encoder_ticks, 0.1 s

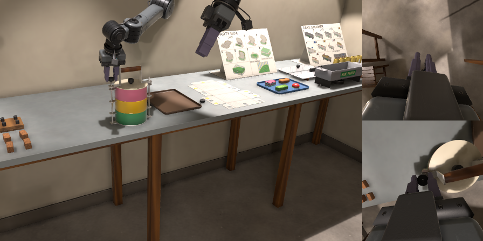R joints -5 22 -26 96 28 -97 106, 350 -315 1010, -11 -33 -94, -95 31 0, 26. L joints 73 64 -97 136 -62 -52 115, 411 246 1239, 56 0 -83, -47 -83 -32, 14. Torso joints 750. Base. Camera 1141 924 1469, -64 -66 -41, -73 68 4
1996,2299,1754,3140,2372,942,3254,26,2880,2777,950,3596,1343,1457,3358,14,750,0,0,2048

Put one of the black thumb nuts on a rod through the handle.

1995,2295,1755,3134,2372,948,3253,0,2880,2777,950,3596,1343,1457,3358,14,751,0,0,2048
